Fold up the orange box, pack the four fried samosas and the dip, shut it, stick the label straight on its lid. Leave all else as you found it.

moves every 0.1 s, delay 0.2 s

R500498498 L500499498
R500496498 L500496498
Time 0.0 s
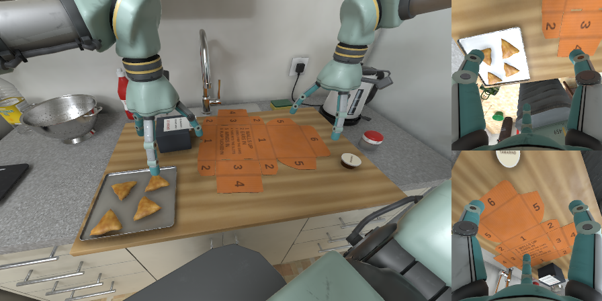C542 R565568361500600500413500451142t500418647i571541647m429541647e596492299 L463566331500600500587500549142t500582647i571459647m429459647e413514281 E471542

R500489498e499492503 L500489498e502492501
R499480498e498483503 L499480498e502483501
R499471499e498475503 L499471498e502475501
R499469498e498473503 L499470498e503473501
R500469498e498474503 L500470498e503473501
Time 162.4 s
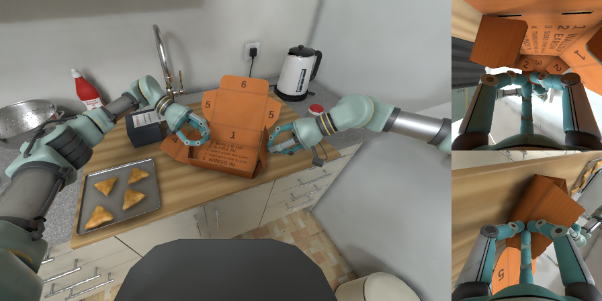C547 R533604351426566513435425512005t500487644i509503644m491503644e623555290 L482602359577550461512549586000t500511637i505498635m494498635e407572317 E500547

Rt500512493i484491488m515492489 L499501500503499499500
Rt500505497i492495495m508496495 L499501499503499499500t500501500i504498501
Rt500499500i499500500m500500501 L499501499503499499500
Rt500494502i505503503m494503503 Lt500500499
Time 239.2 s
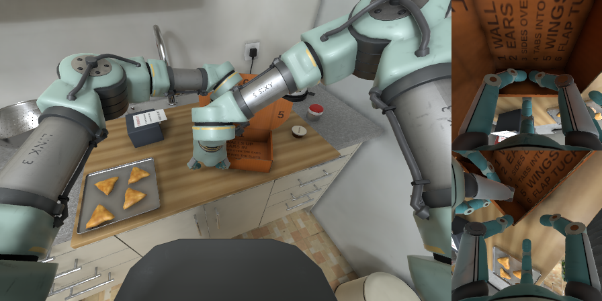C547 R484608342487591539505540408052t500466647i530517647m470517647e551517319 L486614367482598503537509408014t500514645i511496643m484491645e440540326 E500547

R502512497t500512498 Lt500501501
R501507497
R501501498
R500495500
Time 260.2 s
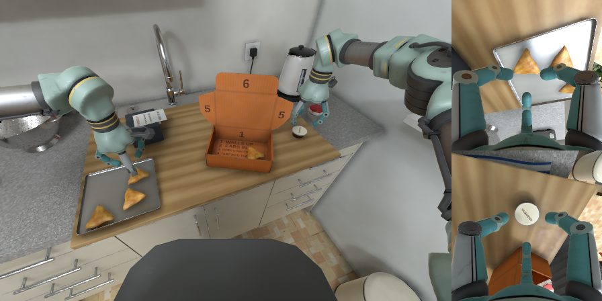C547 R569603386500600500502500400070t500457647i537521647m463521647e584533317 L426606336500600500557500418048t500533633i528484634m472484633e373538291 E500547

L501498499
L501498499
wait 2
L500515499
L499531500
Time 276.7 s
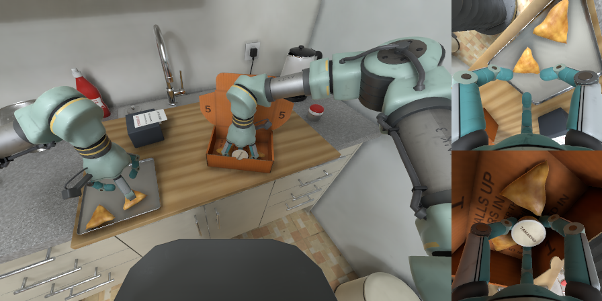C547 R509619354500600500486500401042t500474646i527515646m475515646e567533322 L430607317500600500402500479048t500532633i528484633m472484633e369563287 E500547

Rt500499500i501500500m499500500
Rt500498500i501501500m498501500
Rt500497500i502501500m497501500
R501499499t500496500i503502500m497502500
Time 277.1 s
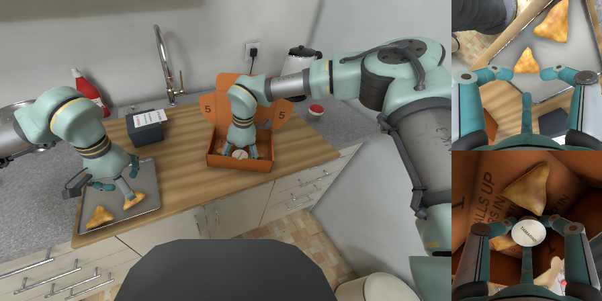C547 R509619354500600500486500401044t500472647i528516647m474516647e567533322 L430607317500600500402500479048t500532633i528484633m472484633e369563287 E500547

Rt500490500i508504500m493504500
Ri509505500m492504500
Ri508505500m492504500
Ri506503500m494503500
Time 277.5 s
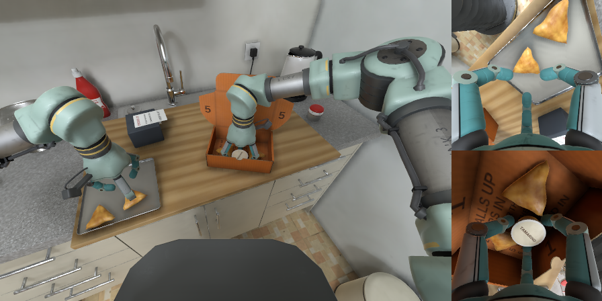C547 R509619354500600500486500401055t500465647i532519646m470518647e567533322 L430607317500600500402500479048t500532633i528484633m472484633e369563287 E500547

Ri501501500
Ri499499500m498500500
Ri498499500m502499500
Ri498499500m503498500
R501498498i498499500
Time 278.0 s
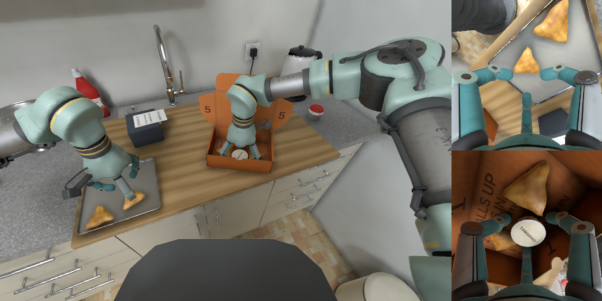C547 R509619354500600500486500401067t500461647i538522646m463521646e567533322 L430607317500600500402500479048t500532633i528484633m472484633e369563287 E500547

R501496498i498499500
R501494498
R501488498i498499500
R501481497i498499500
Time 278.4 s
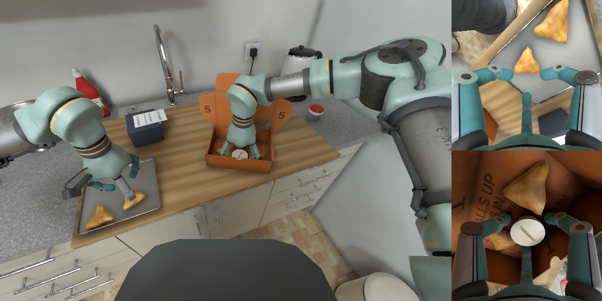C547 R509619354500600500486500401064t500461647i536521646m466520647e567533322 L430607317500600500402500479048t500532633i528484633m472484633e369563287 E500547

R501469497i498499500
R501459498
R507450498501499500500
R517445496501496501500
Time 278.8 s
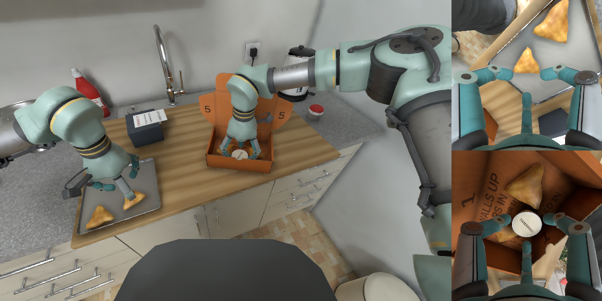C547 R509611354500600500486500401062t500461647i534520647m466520647e568529321 L430607317500600500402500479048t500532633i528484633m472484633e369563286 E500547

R533450493504488505500
R549460491507478510500
R559471490510470513500
R564475490511467514500
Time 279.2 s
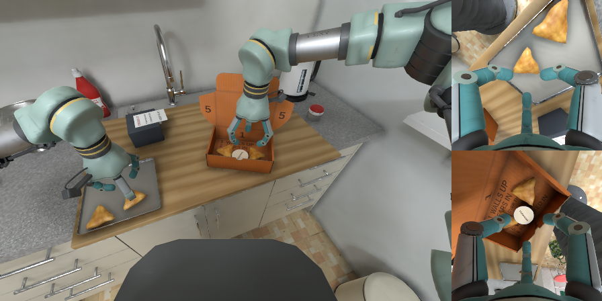C547 R517593353496600503495503400062t500461647i534520647m466520647e575518316 L430607317500600500402500479048t500532633i528484633m472484633e369563287 E500547

R564477492511466514500e574512456
R563477495511466514500
R560477502511466514500
R558477509511467513500
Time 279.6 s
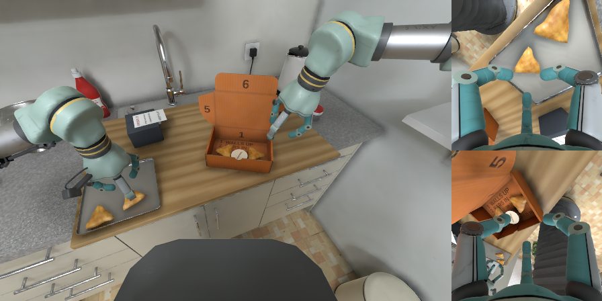C547 R538584350475596511533519408062t500461647i534520647m466520647e604519301 L430606317500600500402500479048t500532633i528484633m472484633e368563287 E500547

R552479513510470512500
R545481514509474511500
R530487510506482507500
R515493505
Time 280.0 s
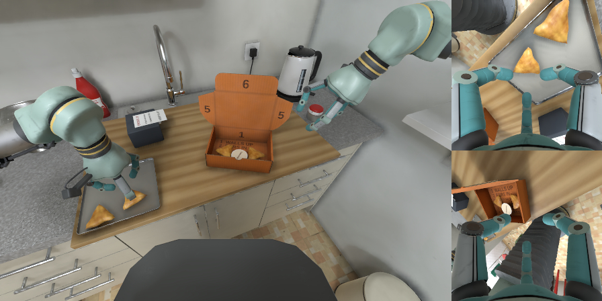C547 R558576354456589510561538430062t500461647i534520647m466520647e620526288 L430606317500600500402500479048t500532633i528484633m472484633e368564287 E500547

R503497500501496501500
R499498499501499500500
hold
hold
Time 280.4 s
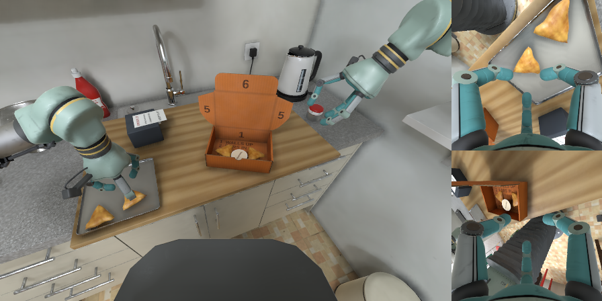C547 R564573355450586507567544440062t500461647i534520647m466520647e622528287 L430606317500600500402500479048t500532633i528484633m472484633e368563287 E500547

L500511498500501500500
L499527497500503500500
L499536497500504500500
L499535498
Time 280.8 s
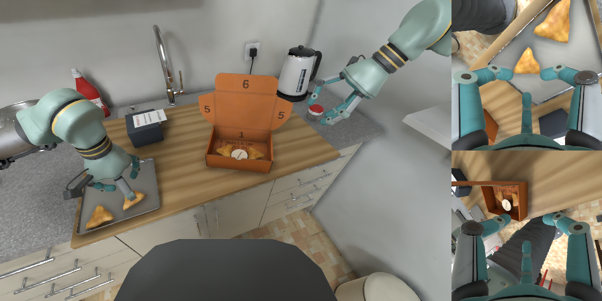C547 R564573356450586508567544440062t500461647i534520647m466520647e622528287 L430609317500600500402500480048t500532633i528484633m472484633e368564287 E500547

L499527498
L499519498
L500510499
hold
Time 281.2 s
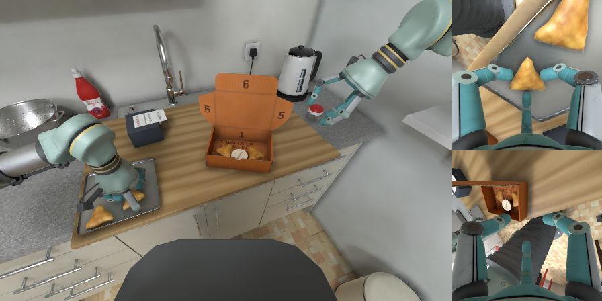C547 R564573356450587508567544440062t500461647i534520647m466520647e622528287 L430621316500600500401500483048t500532633i528484633m472484633e368571284 E500547

hold
R499499499 Lt500501501m500499501
hold
Lt500499500i499501500m502500500
Lt500496500i496502500m505502500
hold
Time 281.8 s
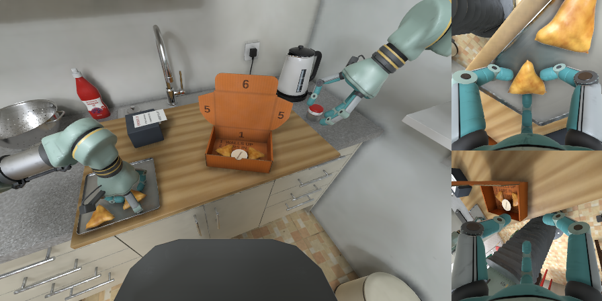C547 R564573356450586508567544440062t500461647i534520647m466520647e622528287 L429622317500600500401500483048t500532633i528484632m472484633e368572283 E500547

Li496502500m504502500
Lt500495500i496502500m504502500
Lt500494500m504502500
Lt500499500i499500500m500501500
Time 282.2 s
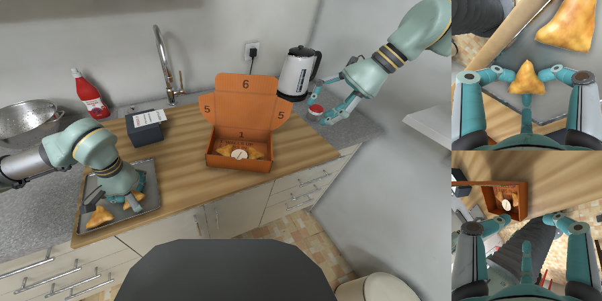C547 R563573356450587508567544440062t500461647i534520647m466520647e622528287 L429623317500600501402500483039t500528632i524486632m476486632e368572283 E500547

Lt500498499i497502499m503502499
Lt500497498i495503497m505504497
hold
Li495503498
Lm505503498
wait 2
L500496499
L500489499
L500473499
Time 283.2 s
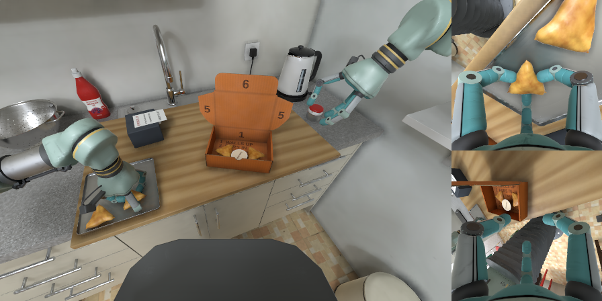C547 R564573356450587508567544440062t500461647i534520647m466520647e622528287 L429623317500600500401500483036t500526632i522487632m478487632e368572283 E500547

L501456499
L508444502500502500500
L518442507500505500500
L535456515500509500500
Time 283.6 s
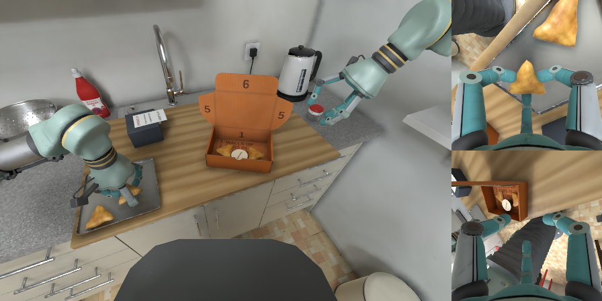C547 R564573356450587508567544440062t500461647i534520647m466520647e622528287 L430612317500600501401500483036t500526632i522487632m478487632e368568285 E500547

L550474522500510500500
L560489527499511501500
L563495529500511501500
L564497528500511500500
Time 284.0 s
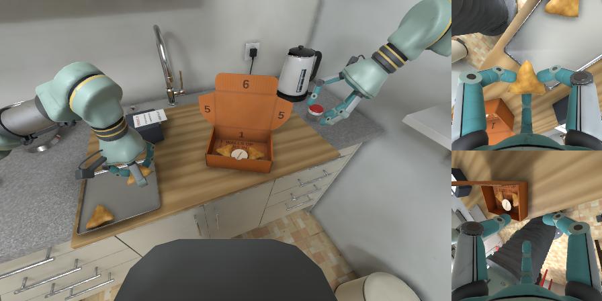C547 R564573356450587508567544440062t500461647i534520647m466520647e622528287 L443598323500600500400500493036t500526632i522487632m478487632e377559298 E500547

L563497527501511499500
L563496527501511499500
L562496528501511499500
L562497528500511500500
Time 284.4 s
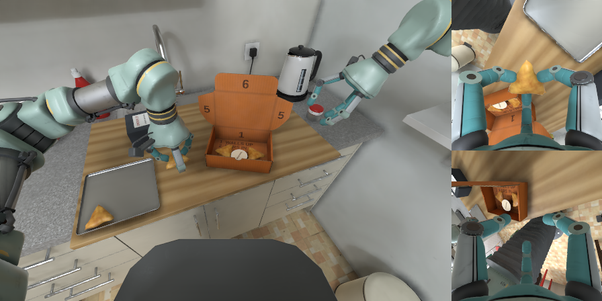C547 R563573355450587508567544440062t500461647i534520647m466520647e622528286 L466597333500600500400500507036t500526632i522487632m478487632e398557314 E500547

L562497528500511500500
L562497528501510500500
L562497528501509499500
L562497528
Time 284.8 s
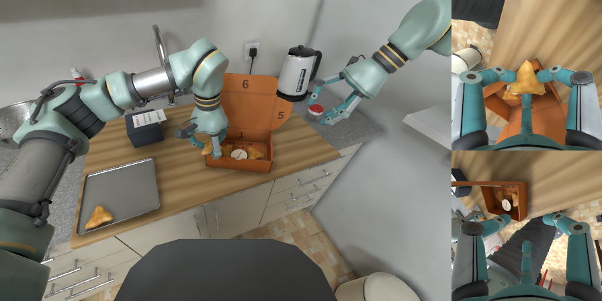C547 R563573355450586508567544440062t500461647i534520647m466520647e622528286 L489596344499600499402499521036t500526632i522487632m478487632e421553323 E500547

L561499528
L554512524
L544528520
L526540512
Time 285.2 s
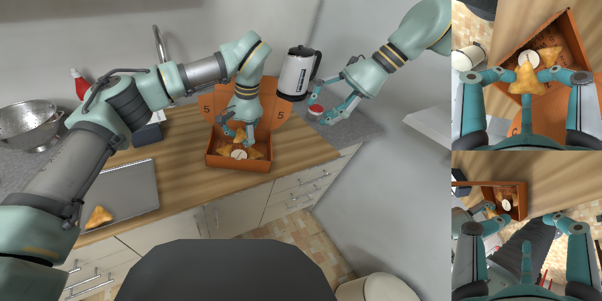C547 R563573355450586508567544440062t500461647i534520647m466520647e622528286 L512596354499600499404500527036t500526632i522487632m478487632e446549326 E500547

L511544506
L500539501501500499500e504532497
L498531499
L498519498
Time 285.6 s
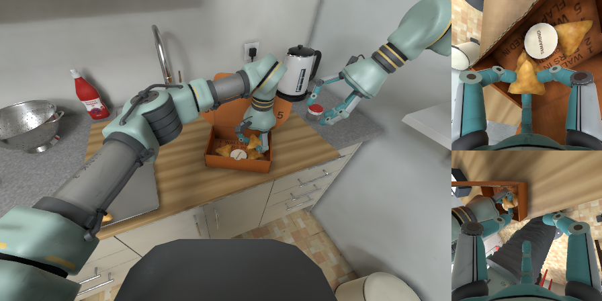C547 R563573355450586508567544440062t500461647i534520647m466520647e621528286 L522610359499600500404499527036t500526632i522487632m478487632e460555324 E500547

L499511498
hold
L499501499
Lm504501498
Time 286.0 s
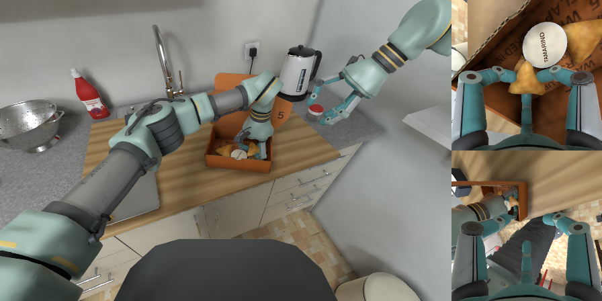C547 R563573355450586508567544440062t500461647i534520647m466520647e622528286 L522618359500600500404500528036t500526632i522487632m478487632e461563323 E500547

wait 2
Lm504502498
hold
L497499498
hold
Li496503498m505502498
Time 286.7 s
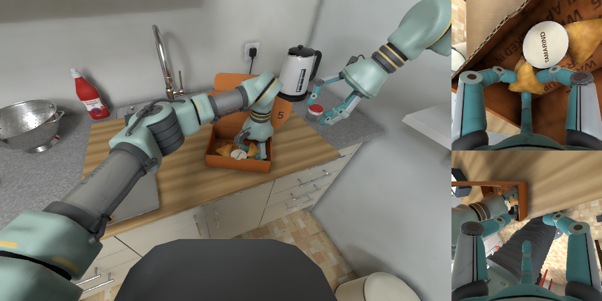C547 R563573355450586508567544440062t500461647i534520647m466520647e621528286 L522618359500600500404500527034t500526632i522487632m478487632e461563323 E500547

hold
L498499499
hold
Li497502498m504502498
L498500499t500499500i499501500m501501500
L498497499t500501500i501500500m499500500
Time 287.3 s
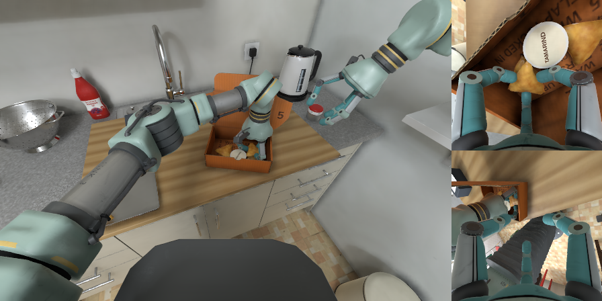C547 R563573355450586508567544440062t500461647i534520647m466520647e621528286 L521618359500600500404500527034t500526632i522487632m478487632e460563323 E500547

L499481498t500502500i502499500m498499500
L498460498t500504500i503498500m497498500
L493443495t500505501i505497501m495497501
L483440490t500505501m495498501
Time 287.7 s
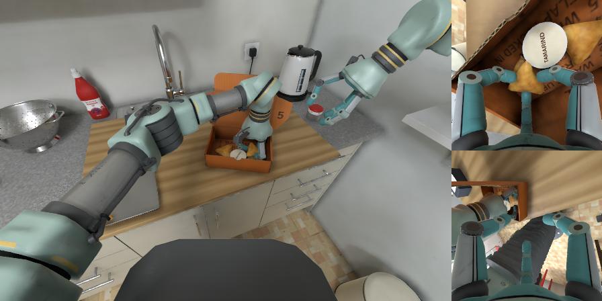C547 R563573355450586508567544440062t500461647i534520647m466520647e621528286 L521617359500600500404500527036t500526632i522487632m478487632e460562324 E500547

L465456480500498500500
L449477472500496500500
L438494467499495500500
L435500466499495500500i501500500e432513498
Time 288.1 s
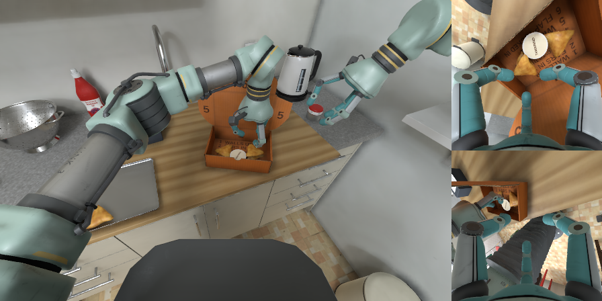C547 R563573355450586508567544440062t500461647i534520647m466520647e621528286 L516597356500600501404500527047t500532633i527484633m473484633e452549325 E500547

L435502466499494500500e434514492
L436502465499494501500e437515488
L436502465499495501500e438511484
L436502465499495500500
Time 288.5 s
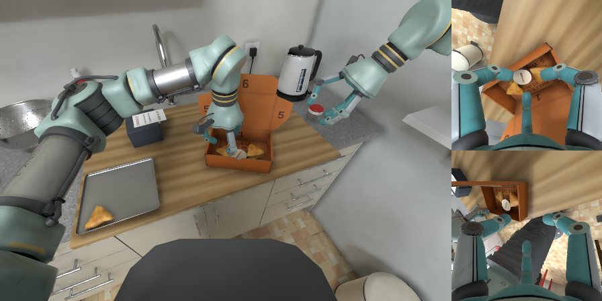C547 R563573355450586508567544440062t500461647i534520647m466520647e622528286 L494596345500600501402500521048t500532633i528484633m472484633e428552325 E500547

L435503465499495500500
L435502466500494500500
L435502466500495501500
L436502466499495501500
